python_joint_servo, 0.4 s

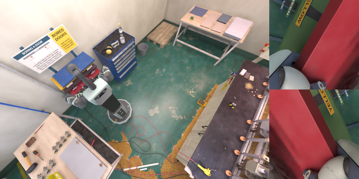R joints 65 22 55 81 -27 53 92, 601 -76 25, 96 18 19, 20 0 -98, 13, tips 13 31 102, 17 56 105, 5 56 104, -10 55 101. L joints 67 24 51 85 -30 56 92, 592 100 26, 97 -16 19, -20 -4 98, 12, tips 12 -28 103, 18 -53 105, 4 -53 105, -10 -52 101. Torso joints 820. Base. Camera -621 -6 1390, 32 -26 -91, -75 -65 -8
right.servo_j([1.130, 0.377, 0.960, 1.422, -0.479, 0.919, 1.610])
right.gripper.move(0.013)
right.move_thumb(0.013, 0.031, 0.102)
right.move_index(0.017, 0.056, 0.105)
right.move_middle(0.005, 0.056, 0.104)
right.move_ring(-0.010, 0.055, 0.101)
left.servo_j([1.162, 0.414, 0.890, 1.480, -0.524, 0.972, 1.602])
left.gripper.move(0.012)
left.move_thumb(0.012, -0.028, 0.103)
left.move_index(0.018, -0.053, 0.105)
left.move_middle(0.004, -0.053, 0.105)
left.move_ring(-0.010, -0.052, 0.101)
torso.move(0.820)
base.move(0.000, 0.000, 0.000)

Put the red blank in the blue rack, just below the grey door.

right.servo_j([1.098, 0.303, 1.014, 1.180, -0.407, 0.774, 1.683])
right.gripper.move(0.000)
right.move_thumb(0.014, 0.050, 0.093)
right.move_index(0.017, 0.027, 0.091)
right.move_middle(0.004, 0.041, 0.098)
right.move_ring(-0.010, 0.046, 0.098)
left.servo_j([1.128, 0.361, 0.976, 1.262, -0.404, 0.828, 1.684])
left.gripper.move(0.000)
left.move_thumb(0.016, -0.057, 0.089)
left.move_index(0.016, -0.025, 0.090)
left.move_middle(0.004, -0.039, 0.098)
left.move_ring(-0.009, -0.043, 0.097)
